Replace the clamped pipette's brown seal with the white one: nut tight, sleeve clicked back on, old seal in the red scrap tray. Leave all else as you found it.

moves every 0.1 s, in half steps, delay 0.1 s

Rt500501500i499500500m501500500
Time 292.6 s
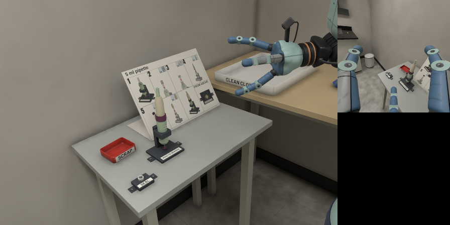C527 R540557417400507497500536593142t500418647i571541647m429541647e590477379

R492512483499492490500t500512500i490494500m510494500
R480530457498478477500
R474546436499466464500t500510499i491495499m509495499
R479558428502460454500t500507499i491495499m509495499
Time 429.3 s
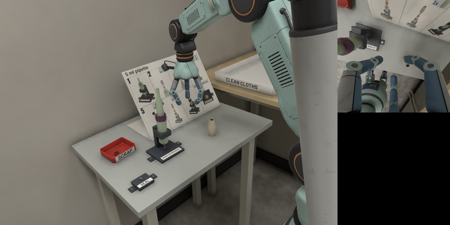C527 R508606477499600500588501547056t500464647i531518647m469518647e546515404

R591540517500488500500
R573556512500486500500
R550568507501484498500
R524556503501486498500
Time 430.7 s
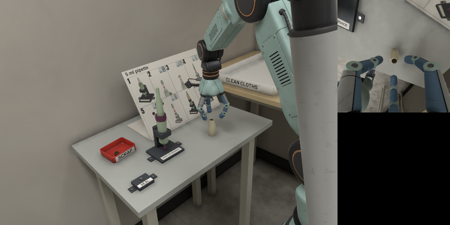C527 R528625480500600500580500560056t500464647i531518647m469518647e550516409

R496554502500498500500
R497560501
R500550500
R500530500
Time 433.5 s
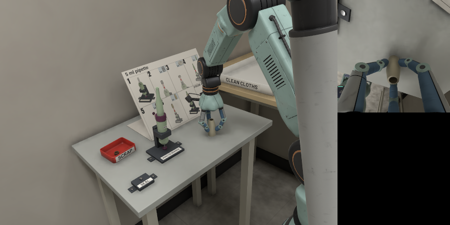C527 R528639481500600500579500561026t500479646i518510647m482510647e548522416

R500458500
R500442500
R500422500
R500406500
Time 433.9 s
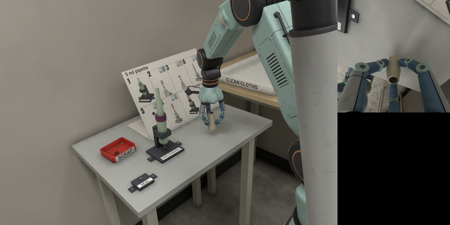C527 R528630481500600500579500561026t500479646i518510647m482510647e549518412

R499396502
R499394502
R499392502
R497394498498496499500
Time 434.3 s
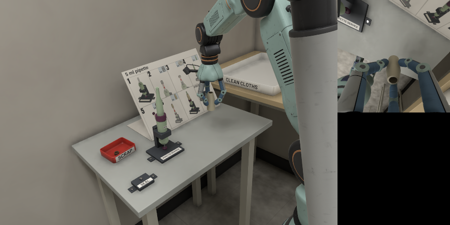C527 R528608481500600500579500561026t500479646i518510647m482510647e552513404

R487398494498488499500
R478408491498480499500
R472428488500472500500
R469446485500468500500
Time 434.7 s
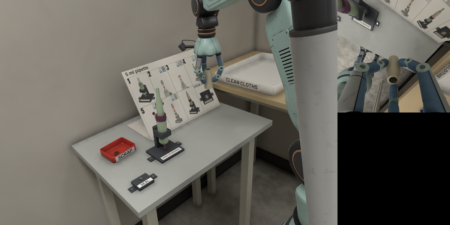C527 R525585479500600500574500568026t500479646i518510647m482510647e554510399

R470462484498468499500
R469470485498466499500
R467476484500466500500
R469480485500468500500
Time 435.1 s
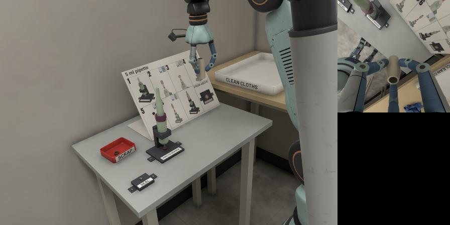C527 R518575476501600500554500584026t500479646i518510647m482510647e553510397

R470484484499468502500
R469488485499468502500
R467488484500468500500
R469490485500468500500
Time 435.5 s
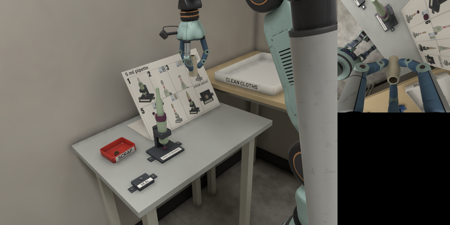C527 R511572472500600500531500595026t500479646i518510647m482510647e552510396

R467492484499466502500
R462494481499462502500
R455492477500454500500
R448490474500446500500
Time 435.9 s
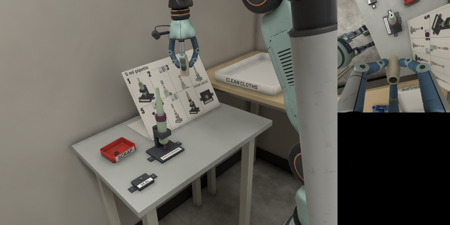C527 R504570469500600500505500600026t500479646i518510647m482510647e550510395

R442490471499440502500
R441490470497438501500
R441488470500438500500
R444498472500442500500
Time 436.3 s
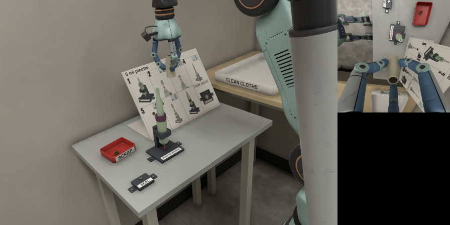C527 R491567462500600500461500592026t500479646i518510647m482510647e546512396

R450512474499448502500
R466522483499464502500
R485526493500484500500t500507497m509497496
R497522498
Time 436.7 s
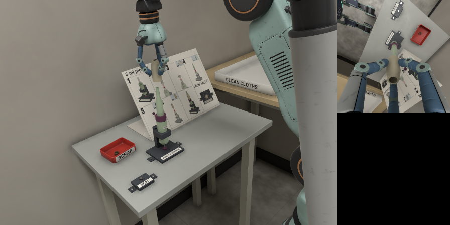C527 R481569457500600500430500571026t500479646i518510647m482510647e542513396

R500512500
hold
hold
hold
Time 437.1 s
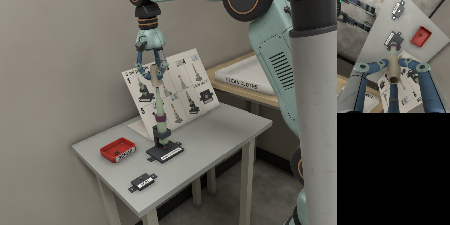C527 R480572457500600500429500570026t500479646i518510647m482511646e542513396

hold
hold
R500500500500498500500
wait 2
R503514499499500502500
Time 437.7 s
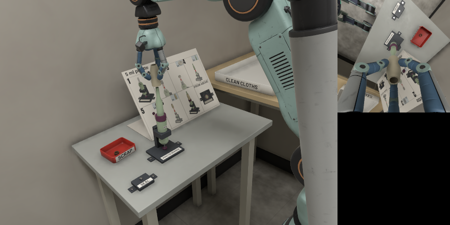C527 R480572457500600500428500569026t500479646i518510647m482511646e542513396

R504528498500500504500
R501542498
R501552498
R500558500
